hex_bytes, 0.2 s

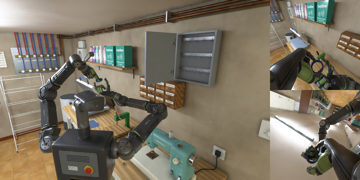R -256 239 1062, -36 -90 22, -89 26 -37, 46, tips 15 5 124, 15 88 125, 7 44 74, -10 40 66, -21 40 59. L -269 219 1064, 56 81 19, 26 5 -96, 29, tips 15 -17 124, 15 -76 125, 6 -45 63, -10 -43 56, -22 -42 51. Camera 898, 0 27 96, 100 1 0

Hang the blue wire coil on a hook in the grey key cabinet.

7C87FE87F8008008008438008008008008008008008008008008008008008008008047FF803800800800DC2800800800800800800800800800800800800800800800
